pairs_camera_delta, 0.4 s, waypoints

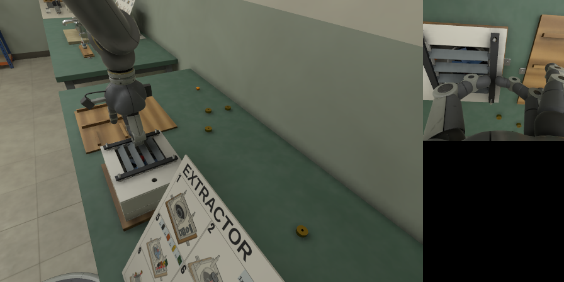R -223 -11 664, -6 78 63, -52 -56 65, 8, tips 0 -18 158, 30 111 168, 0 13 161, -30 111 168. Base. Camera 511, 5 -78 -63

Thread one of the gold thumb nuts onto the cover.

position x=+16 y=-34 z=-12 grip=+30 thumb thumb_x=+0 thumb_y=-14 thumb_z=+1 index index_x=+0 index_y=+11 index_z=-9 middle middle_x=+0 middle_y=+16 middle_z=+0 ring ring_x=+0 ring_y=+11 ring_z=-9 | base forward=+0 left=+0 turn_left=+0.0
